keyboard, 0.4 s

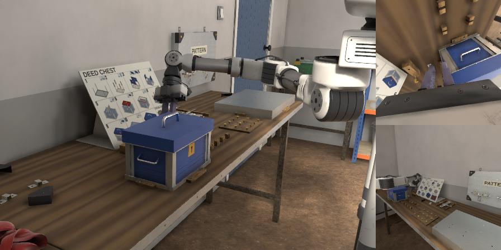R -63 337 1205, -8 85 -52, 86 -21 -47, 18. Base. Camera 445, 1 28 96, 100 -2 0

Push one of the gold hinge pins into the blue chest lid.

> a5 r2 s8
